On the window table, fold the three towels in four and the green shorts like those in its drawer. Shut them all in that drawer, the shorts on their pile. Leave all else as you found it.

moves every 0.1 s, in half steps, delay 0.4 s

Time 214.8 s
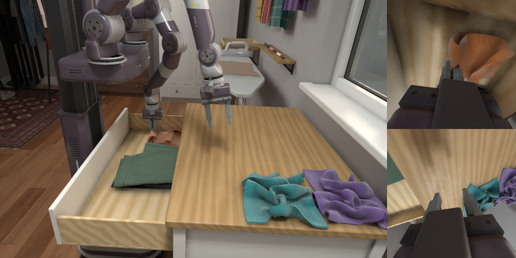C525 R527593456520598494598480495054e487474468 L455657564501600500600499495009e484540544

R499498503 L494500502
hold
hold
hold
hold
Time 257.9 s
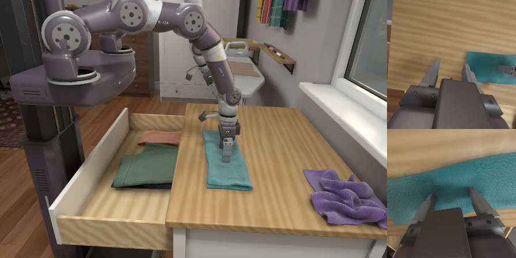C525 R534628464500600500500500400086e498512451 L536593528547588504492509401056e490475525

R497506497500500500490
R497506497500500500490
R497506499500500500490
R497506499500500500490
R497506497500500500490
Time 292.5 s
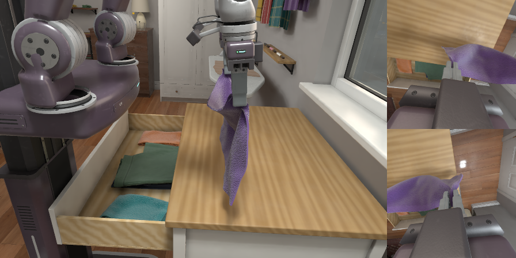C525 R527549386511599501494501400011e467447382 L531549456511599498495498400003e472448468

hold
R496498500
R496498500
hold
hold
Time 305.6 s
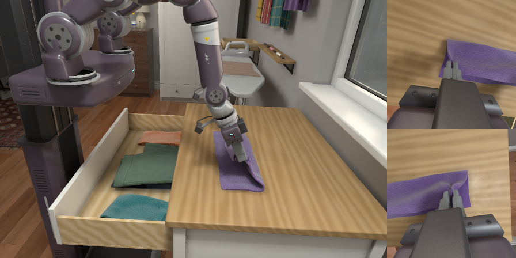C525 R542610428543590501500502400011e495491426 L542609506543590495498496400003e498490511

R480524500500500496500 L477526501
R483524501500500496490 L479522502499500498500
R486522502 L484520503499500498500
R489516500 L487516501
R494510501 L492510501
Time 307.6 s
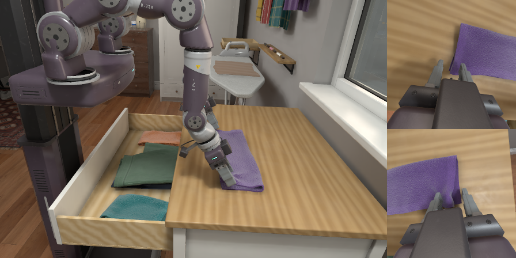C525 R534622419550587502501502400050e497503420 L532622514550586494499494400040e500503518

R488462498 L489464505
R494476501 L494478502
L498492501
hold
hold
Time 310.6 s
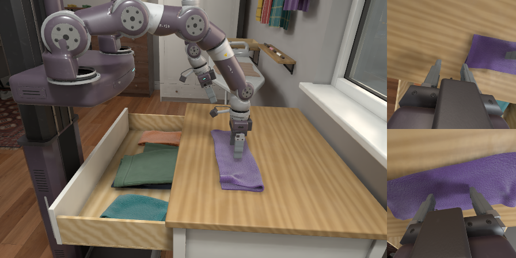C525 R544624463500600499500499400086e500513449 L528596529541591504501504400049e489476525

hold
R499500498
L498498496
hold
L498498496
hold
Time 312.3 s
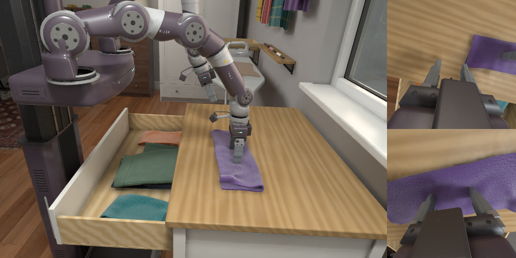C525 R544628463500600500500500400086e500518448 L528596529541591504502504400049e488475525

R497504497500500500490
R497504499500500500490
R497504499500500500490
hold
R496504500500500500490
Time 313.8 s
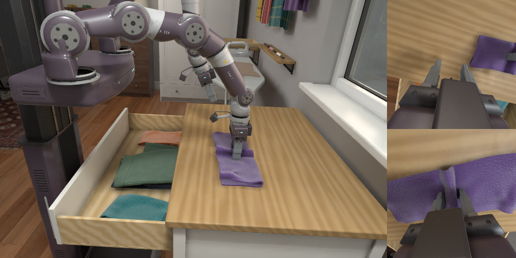C525 R544628463500600500500500400039e500518448 L528596529541591504502504400049e488475525

hold
R495504498500500500491
hold
hold
R495504498500500500490
R495506498500500500490
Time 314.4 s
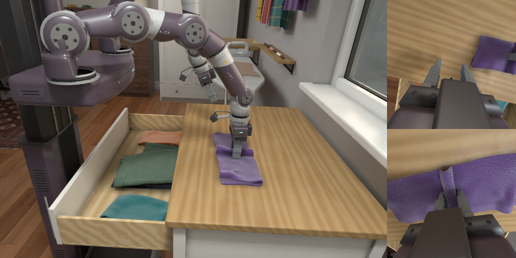C525 R544628463500600500500500400030e500518448 L528596529541591504502504400049e488475525

R496506500500498500492
R496506500501498502492
R496506500501500502494
R496506500500500500494
R496506500500500500494
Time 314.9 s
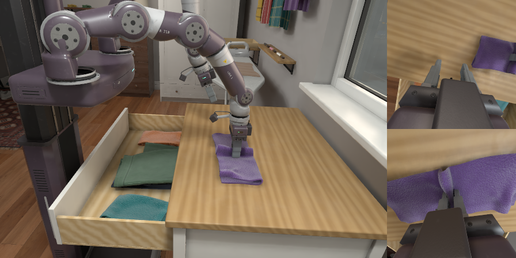C525 R544627463501600500500500400016e500518448 L528596529541591504502504400049e488475525

hold
hold
hold
hold
R496488500
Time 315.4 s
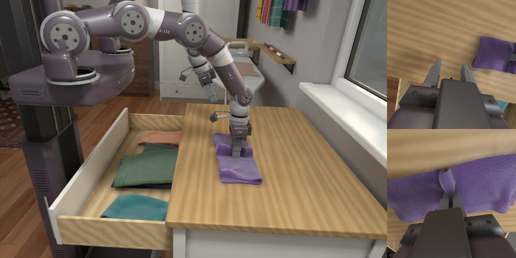C525 R544627463501600500500500400011e500518449 L528596529541591504502504400049e488475525

R496468500
R497446499
R497430497
R497422497
R497420497
R497422497
R497422497
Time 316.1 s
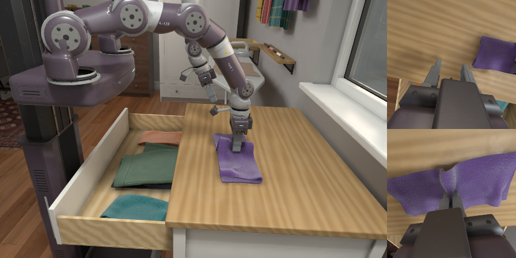C525 R544619463501600500500500400011e499512448 L529596529541591504502504400049e488475525

R497422497
R497422497
R498422494501498502500
R499426492500494500500
R501446487500486500500
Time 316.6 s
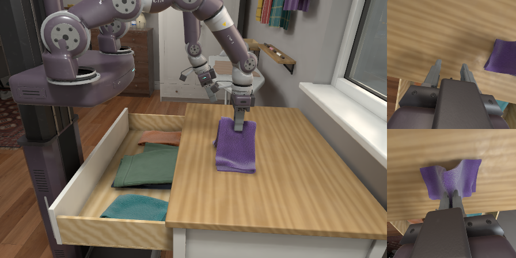C525 R544598462501600500500500400011e496494447 L528596529541591504502504400049e488475525

R505468481500478500500
R508486477499474498500
R509494476499474498500
R508498477499474498500
R508498477499474498500
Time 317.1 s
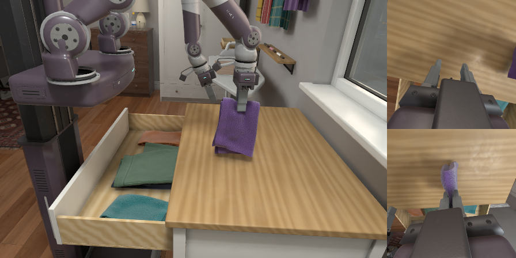C525 R544581460501600501508501400011e491481444 L528596529541591504502504400049e488475525

R508496477498474496500
R508496477498474496500
R508498477499472498500
R508498477499472498500
R508498477499474498500
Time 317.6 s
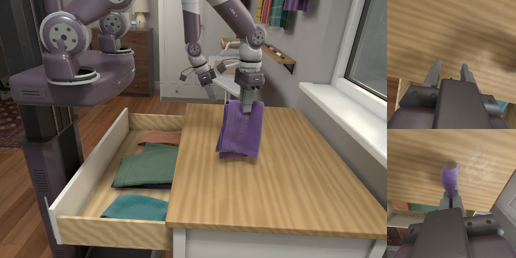C525 R547580454502600501532500405010e491481441 L528596529541591504502504400049e488475525

R508498477499474498500
R508498477498474496500
R506496478497474497500
R506496478497474499500
R508498477499474498500
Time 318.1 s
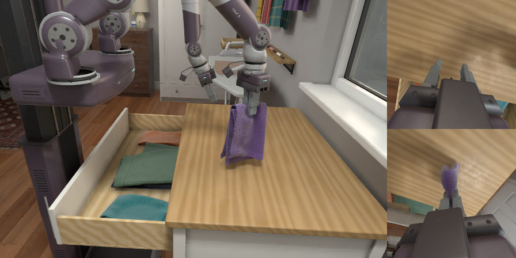C525 R550580448503600501554499416010e492481437 L528596529541591504502504400049e488475525

R508500477498474496500
R508500477498474496500
R507500475498474496500
R506500473498474496500
R507500475496474495500
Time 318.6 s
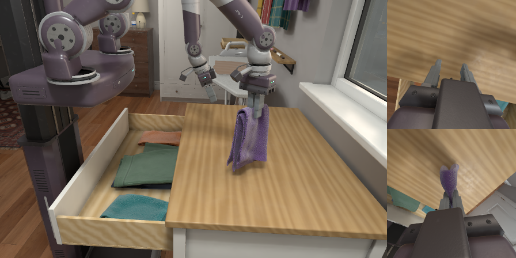C525 R552580442505600501573497432010e493481434 L528596529541591504502504400049e488475525

R509500475496474495500
R509502475496474495500
R507502475498474494500
R507502475498474496500
R506500473497474497500
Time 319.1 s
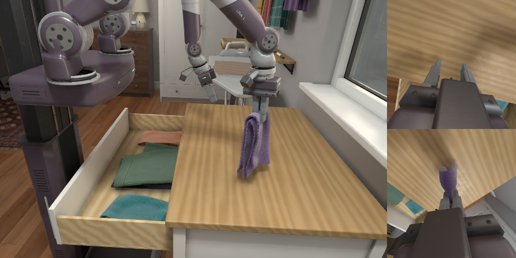C525 R555580436508600500587493452010e494482431 L528596529541591504502504400049e488475525

R506500473496474495500
R507500475496474495500
R508502477496478495500
R507502480497480497500
R503500486497484497500
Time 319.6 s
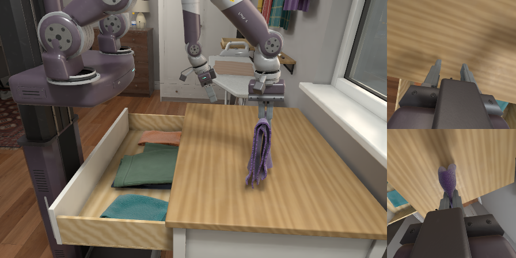C525 R557581429511599501596489475010e494483427 L528596529541591504502504400049e488475525

R501498491497490497500
hold
R499496498500498500500
hold
R497498499
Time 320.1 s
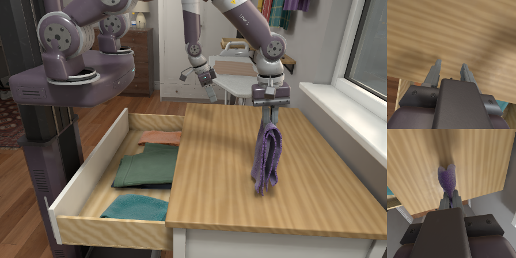C525 R559582423514599500599486493010e495484424 L528596529541591504502504400049e488475525

hold
hold
hold
hold
hold
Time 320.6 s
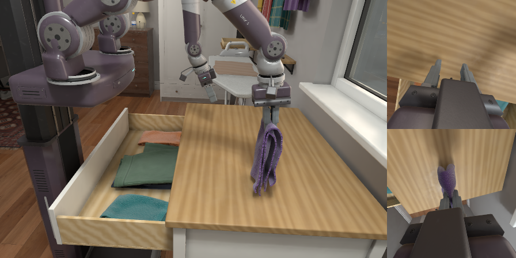C525 R559582423514599500599486494010e495484424 L528596529541591504502504400049e488475525

hold
hold
hold
hold
hold
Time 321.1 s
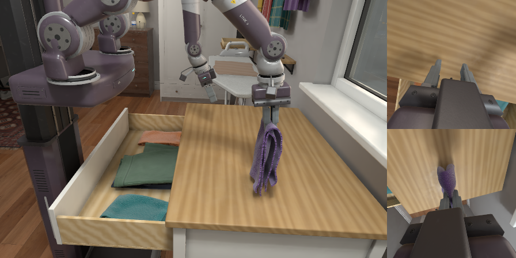C525 R559582423514599500599486494010e495484424 L528596529541591504502504400049e488475525

R487504501500498496500
R477510501501498491500
R466516502499500487500
R457520501500500485500
R453522503500498485500
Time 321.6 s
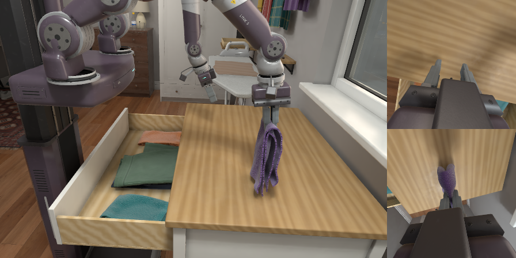C525 R559582423514599500599486494010e495484424 L528596529541591504502504400049e488475525

R452522501500500485500
R455522502500500485500
R455522502500500485500
R452522501499500483500
R452522501501500482500
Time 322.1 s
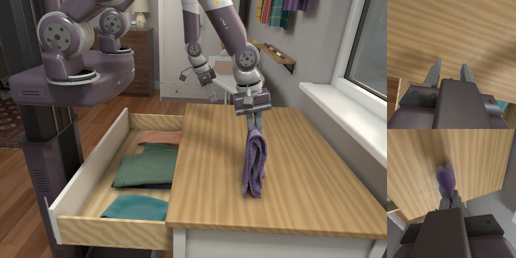C525 R549588424526596500596474495010e490478424 L528596529541591504502504400049e488475525

R453520503501500482500
R453520503501500482500
R455520502501500482500
R455522502499500483500
R455526502499500483500
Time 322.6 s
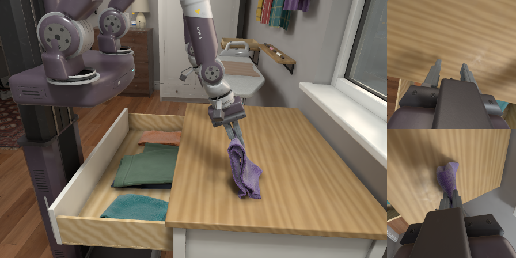C525 R537594424541591500591459494010e487477424 L528596529541591504502504400049e488475525

R458530503500500485500
R462532503501500487500e504548500 Le502500499
R463536501501498487500
R463536501501498487500
R466536502501500487500
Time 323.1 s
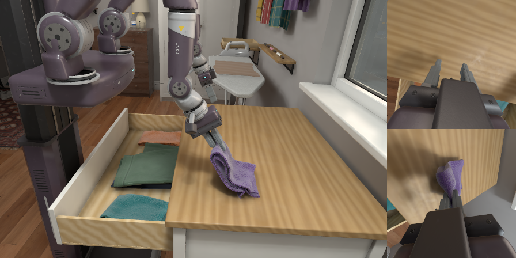C525 R525601425554584500584446494010e487482425 L528596529541591504502504400049e488475525

R466532502502500488500
R470528502501500491500
R478522501499500494500
R485514500499500494500
R491506499
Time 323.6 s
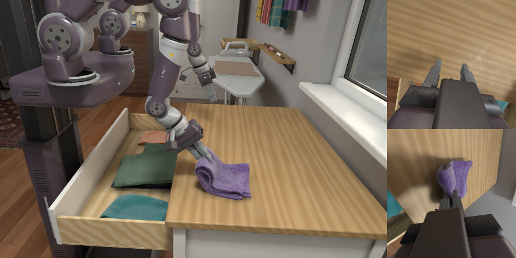C525 R515611426563577501577437494010e489497425 L528596529541591504502504400049e488475525

hold
hold
hold
hold
hold
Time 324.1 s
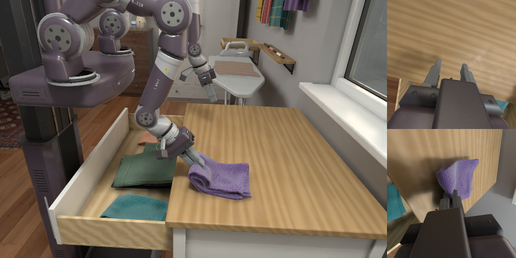C525 R511616426567574501574433494010e490506426 L528596529541591504502504400049e488475525

R500498500
hold
hold
R498498501
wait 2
R489500500502500504500
R478504501501500508500
R468506501501500513500
R460508504501500517500
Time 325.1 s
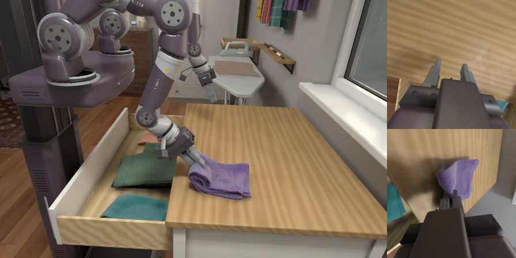C525 R511616426567574501574433494010e490506426 L528596529541591504502504400049e488475525

R458508503500500520500
R458508503500500520500
R458508503500500520500
R455510502500500520500
R455510502500500520500
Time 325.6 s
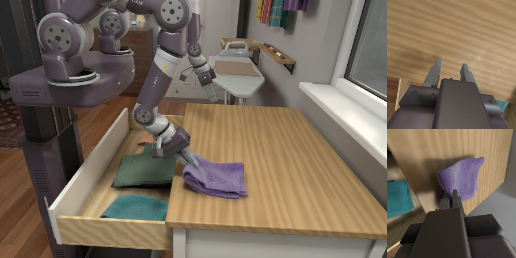C525 R505617427560580502580441494010e489504426 L528596529541591504502504400049e488475525

R458510503500498520500
R458510503501498522500
R457510501501500522500
R457510501500502520500
R457510501500500520500
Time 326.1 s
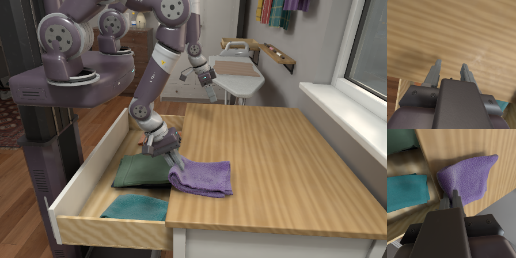C525 R493620427545590502589456494010e489502428 L528596529541591504502504400049e488475525

R457512501499500522500
R455512502499500522500
R453518503500500520500
R451526502501500517500
R451532502499500513500
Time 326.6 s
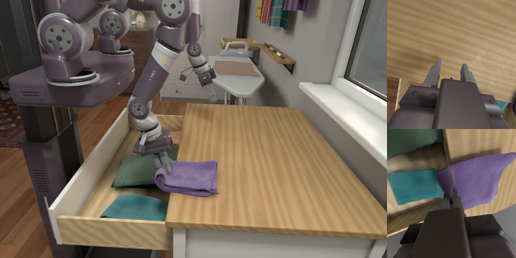C525 R482623428527596502596473494010e489502429 L528596529541591504502504400049e488475525

R454534500498500512500
R457536501499500509500
R458538503501500506500
R458538503501500506500
R460538502501500506500
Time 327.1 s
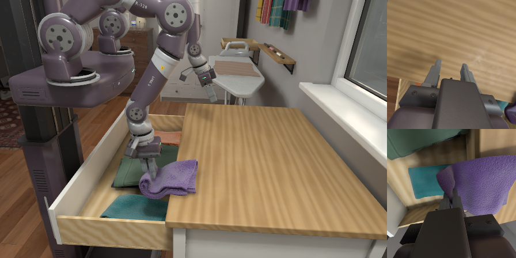C525 R470629429511599501599489494010e491508431 L528596529541591504502504400049e488475525

R459538500499500507500
R459538500
R460538502500500504500
R458536503
R460530502
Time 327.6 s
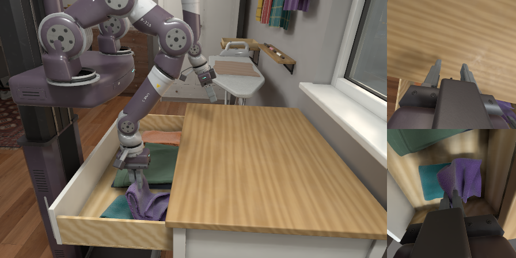C525 R459640429504600501600496494010e490522434 L528596529541591504502504400049e488475525

R465522500501500502500
R472516501
R481510502
R487504501
hold
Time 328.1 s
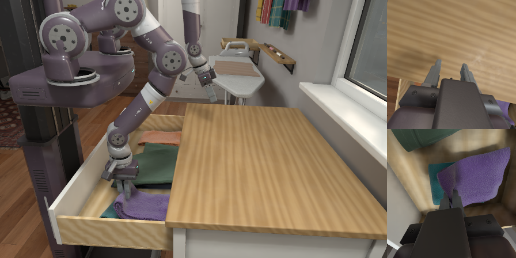C525 R448650430501600500600499494010e486536439 L528596529541591504502504400049e488475525

hold
hold
R497498499499498503500
hold
hold
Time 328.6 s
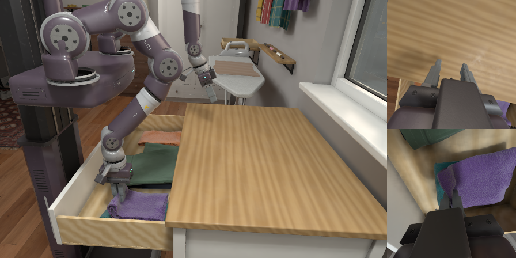C525 R444653430501600500600499494010e483540442 L528596529541591504502504400049e488475525

R496500500500500500510
R491500499500500500530
R485500500
R481498502500502500510
R475496502
R472494501
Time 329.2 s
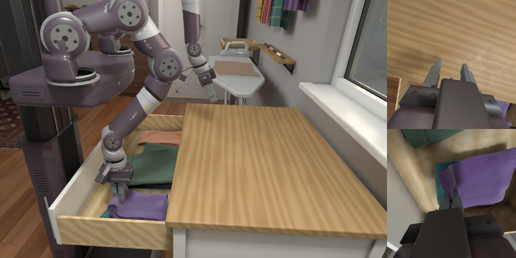C525 R443653430500600500600500495020e483540443 L528596529541591504502504400049e488475525

R483496501e496512521 Le502500499
R494498501e514516507
hold
R497498499502498499503
R487490501
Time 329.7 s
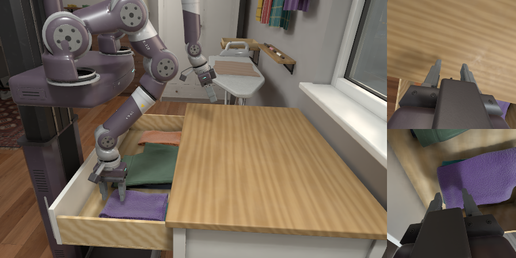C525 R438652430500600499600500494050e479542450 L528596529541591504502504400049e488475525

R497500499
hold
R504502498
hold
hold
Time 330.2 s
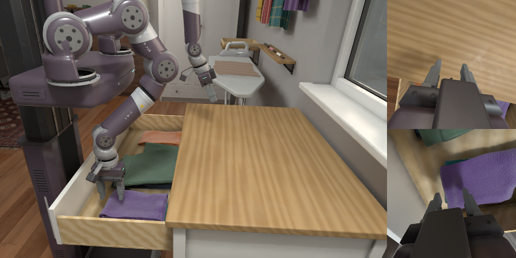C525 R437651430500600500600500495053e478543452 L528596529541591504502504400049e488475525

R497498499500500500503
R500492500
R502486499
R512484497498502501500
R525482498
